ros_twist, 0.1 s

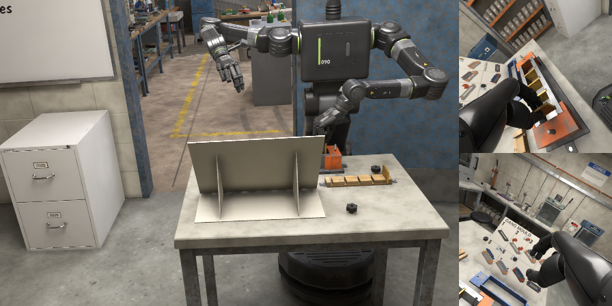R 361 -399 347, 37 26 -89, 89 16 42, 27, tips 14 26 125, 23 68 126, 6 67 125, -10 40 66, -21 39 59. L 338 -88 113, 0 2 -100, -1 100 2, 1, tips 16 -37 124, 24 -54 125, 7 -54 125, -10 -43 56, -22 -42 51. Base. Camera 1897 -344 765, -91 -6 -40, -4 100 -7

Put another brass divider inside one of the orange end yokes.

right_twist: {linear: {x: 0.000, y: 0.000, z: 0.000}, angular: {x: 0.00, y: 0.00, z: 0.00}}
right_gripper: {position: 0.027}
right_thumb: {thumb_x: 0.000, thumb_y: 0.000, thumb_z: 0.000}
right_index: {index_x: 0.000, index_y: 0.000, index_z: 0.000}
right_middle: {middle_x: 0.000, middle_y: 0.000, middle_z: 0.000}
right_ring: {ring_x: 0.000, ring_y: 0.000, ring_z: 0.000}
right_little: {little_x: 0.000, little_y: 0.000, little_z: 0.000}
left_twist: {linear: {x: -0.005, y: -0.001, z: -0.005}, angular: {x: 0.00, y: 0.00, z: 0.00}}
left_gripper: {position: 0.000}
left_thumb: {thumb_x: 0.000, thumb_y: 0.000, thumb_z: 0.000}
left_index: {index_x: 0.000, index_y: 0.000, index_z: 0.000}
left_middle: {middle_x: 0.000, middle_y: 0.000, middle_z: 0.000}
left_ring: {ring_x: 0.000, ring_y: 0.000, ring_z: 0.000}
left_little: {little_x: 0.000, little_y: 0.000, little_z: 0.000}
cmd_vel: {linear: {x: 0.000, y: 0.000}, angular: {z: 0.00}}
